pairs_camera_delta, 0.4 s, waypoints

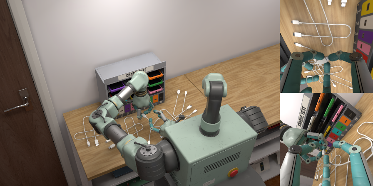R 81 120 1602, -54 -53 65, 4 76 65, 44, tips 0 -30 146, 26 15 147, -26 15 147. L 11 116 1635, 4 76 65, -73 -43 54, 16, tips 0 15 131, 15 -7 132, -16 -7 132. Base. Camera 1253, -3 -75 -66

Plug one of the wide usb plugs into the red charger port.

R: position x=-40 y=+22 z=-7 rotation rx=-0.1 ry=-0.2 rz=-0.1 grip=+1 index index_x=+0 index_y=+1 index_z=+0 middle middle_x=-1 middle_y=+0 middle_z=+0 | L: position x=-6 y=-9 z=+6 rotation rx=+1.0 ry=+10.6 rz=+9.0 grip=-16 thumb thumb_x=+0 thumb_y=-1 thumb_z=+0 index index_x=-8 index_y=+1 index_z=-5 middle middle_x=+8 middle_y=+2 middle_z=-4 | base forward=+0 left=+0 turn_left=-0.1
